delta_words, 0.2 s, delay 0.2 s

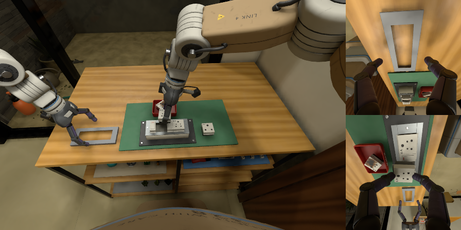R -28 421 334, -23 97 2, -5 1 -100, 37, tips 0 -26 145, 0 28 146. L -325 493 302, 26 96 1, -5 0 100, 96, tips 0 56 146, 0 -56 147. Base. Camera 1386, 0 79 61, 100 0 0

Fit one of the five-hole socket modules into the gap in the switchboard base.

R left 13 down 16 near 11 tipnear 1 ccw 6 tipleft 2 close 15t500535483i500450471 L right 0 tipaway 0 open 1t500500500i500500500 B500500500
